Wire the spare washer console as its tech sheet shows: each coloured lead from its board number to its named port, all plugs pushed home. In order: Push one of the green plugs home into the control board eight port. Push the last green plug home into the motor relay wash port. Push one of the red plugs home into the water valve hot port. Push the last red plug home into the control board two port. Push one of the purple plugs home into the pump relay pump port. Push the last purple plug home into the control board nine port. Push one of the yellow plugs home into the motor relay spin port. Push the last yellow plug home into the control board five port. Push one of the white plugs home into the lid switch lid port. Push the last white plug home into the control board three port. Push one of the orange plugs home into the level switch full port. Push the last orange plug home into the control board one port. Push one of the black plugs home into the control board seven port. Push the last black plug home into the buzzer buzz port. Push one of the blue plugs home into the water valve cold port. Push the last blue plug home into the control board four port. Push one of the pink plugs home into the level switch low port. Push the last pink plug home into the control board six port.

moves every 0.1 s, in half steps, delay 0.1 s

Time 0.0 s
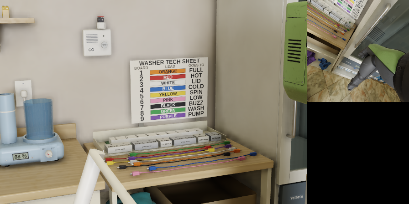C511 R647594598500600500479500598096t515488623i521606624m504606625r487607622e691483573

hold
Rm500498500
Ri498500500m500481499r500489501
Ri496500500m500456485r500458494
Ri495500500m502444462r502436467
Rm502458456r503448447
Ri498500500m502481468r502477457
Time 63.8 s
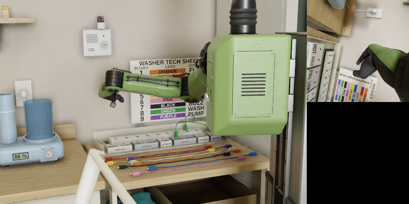C511 R460583668542553574415494553012t515527624i515566626m507543575r490540566e533564625

R499542476491512537500
R501540478491512535500
R501540482489512535500
R500538484491510537500
R502536488491510537500
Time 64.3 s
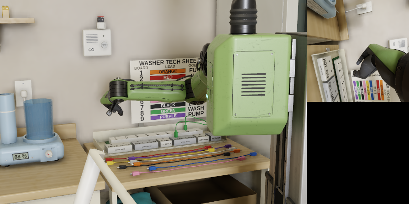C511 R459594662530571564427473563012t515527624i515566626m507543575r490540566e538565625

R503532490491510537500
R505532493491512537500
R505530493489512537500
R505532491489510535500
R506534487487510535500
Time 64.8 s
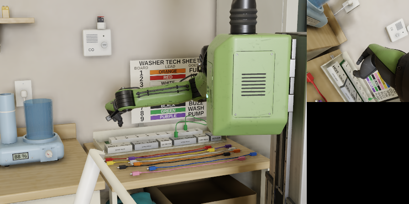C511 R460603660510583556445458572012t515527624i515566626m507543575r490540566e543562627

R506536483483512534500
R505536477481514532500
R504538472480514529500
R506540469480514529500
R506540469480514529500
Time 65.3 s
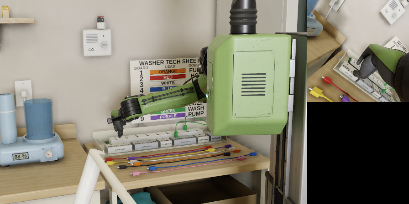C511 R461613654491590543466457584012t515527624i515566626m507543575r490540566e546565625

R506536473480514529500
R508532485481512532500
R510526499483510534500
R510516514488504531500
R507508521490498529500
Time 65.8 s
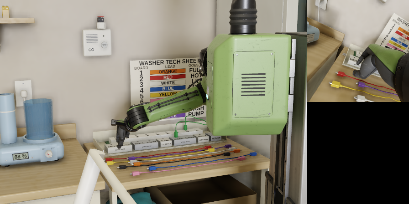C511 R462621649468590530487465593012t515527624i515566626m507543575r490540566e550561627

R501506520489492523500
R496510514485486518500
R492522503478482511500
R489536494473480504500
R495538493474484500500
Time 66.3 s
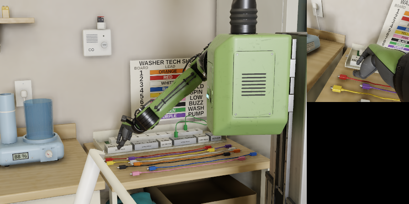C511 R461624652452587513481476595012t515527624i515566626m507543575r490540566e543541632

R501530496480488499500
R500514498490492499500
hold
hold
hold
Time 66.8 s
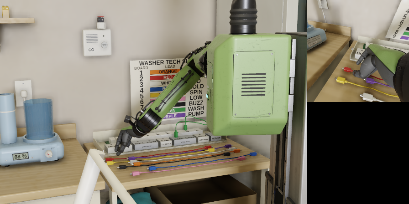C511 R460629651452588499474487596012t515527624i515566626m507543575r490540566e542539632

hold
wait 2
R494504499490496501500
R488510500479492503500
R484514502476490513500
R482518499479492521500
